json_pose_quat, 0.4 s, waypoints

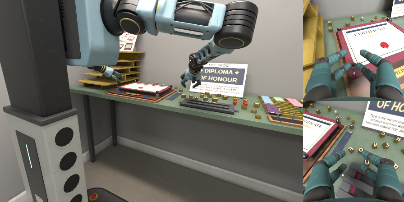R 556 -288 914, 69 32 -64, 42 -91 0, 35, tips 18 -26 131, 19 25 131, -19 25 131, -19 -25 131. L 532 217 898, 79 -28 -54, -34 -94 -1, 27, tips 18 22 131, 19 -22 131, -19 -14 131, -19 14 131. Base. Camera -349 -519 1074, 85 45 -29, 47 -88 2
{"right": {"position": [0.556, -0.288, 0.914], "rotation": [0.092, -0.885, -0.194, -0.412], "gripper": 0.035, "thumb": [0.018, -0.026, 0.131], "index": [0.019, 0.025, 0.131], "middle": [-0.019, 0.025, 0.131], "ring": [-0.019, -0.025, 0.131]}, "left": {"position": [0.532, 0.217, 0.898], "rotation": [0.079, 0.865, -0.152, 0.471], "gripper": 0.027, "thumb": [0.018, 0.022, 0.131], "index": [0.019, -0.022, 0.131], "middle": [-0.019, -0.014, 0.131], "ring": [-0.019, 0.014, 0.131]}, "base": [0.000, 0.000, 0.000]}

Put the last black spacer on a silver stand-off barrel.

{"right": {"rotation": [0.092, -0.886, -0.195, -0.410], "middle": [-0.019, 0.026, 0.131], "ring": [-0.019, -0.026, 0.132]}, "left": {"position": [0.524, 0.220, 0.896], "thumb": [0.018, 0.021, 0.131], "index": [0.019, -0.021, 0.132], "middle": [-0.019, -0.007, 0.128], "ring": [-0.019, 0.007, 0.128]}, "base": [-0.001, 0.000, 0.000]}
